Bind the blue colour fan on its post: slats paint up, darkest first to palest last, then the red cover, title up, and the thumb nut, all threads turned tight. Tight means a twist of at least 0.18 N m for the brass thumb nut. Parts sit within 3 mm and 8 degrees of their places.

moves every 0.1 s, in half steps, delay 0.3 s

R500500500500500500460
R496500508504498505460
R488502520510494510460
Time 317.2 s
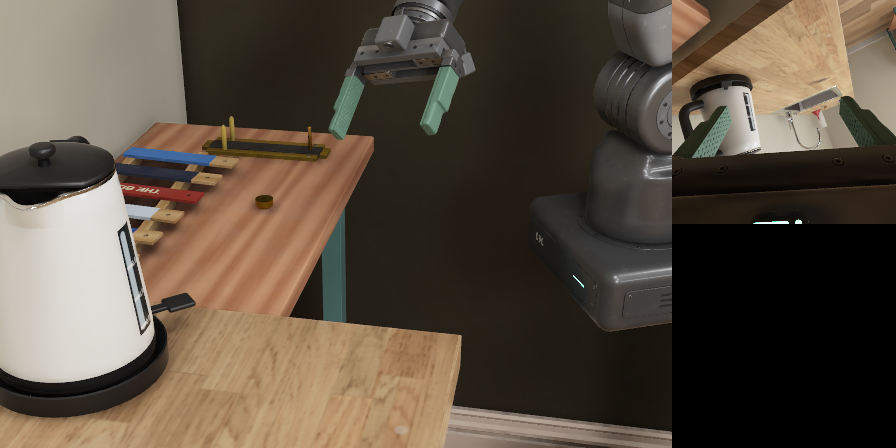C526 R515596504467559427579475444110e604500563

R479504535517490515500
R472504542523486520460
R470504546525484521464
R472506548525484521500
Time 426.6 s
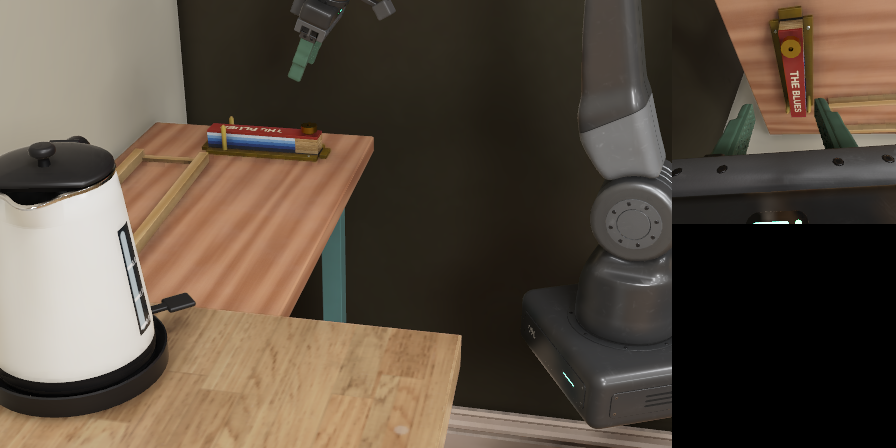C526 R489619635465591520472511405059e584542573

hold
hold
hold
hold
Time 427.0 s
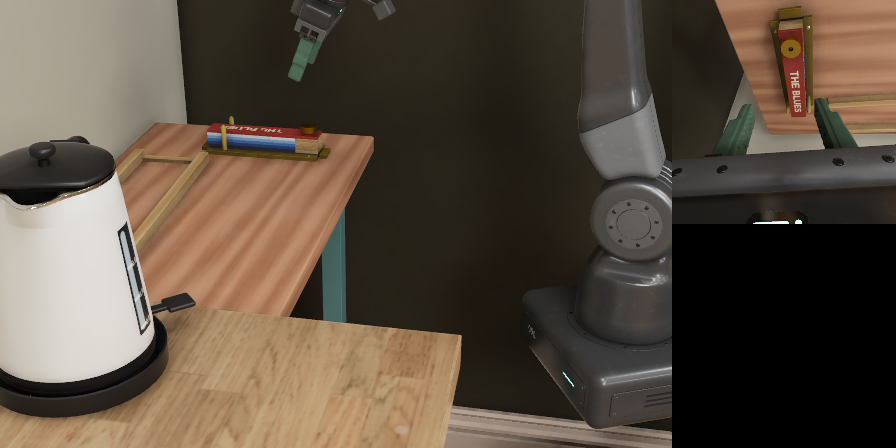C526 R489619635465591520472511405059e584542573

done
